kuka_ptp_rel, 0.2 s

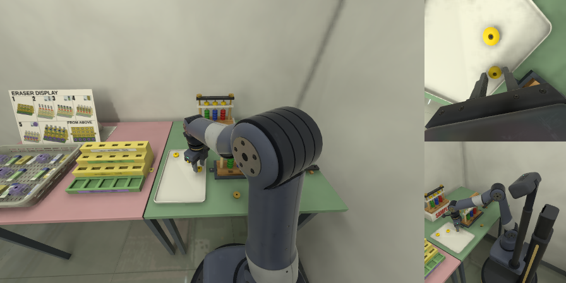R joints -27 25 85 0 70 -26, 446 198 31, 0 0 -100, 79 -61 0, 36. Torso joints 304. Base. Camera 25 151 539, 76 -3 -65, -3 -100 0

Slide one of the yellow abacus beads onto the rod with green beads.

PTP_REL {A1 0.04, A2 0.65, A3 0.58, A4 0.00, A5 -1.23, A6 -0.04}
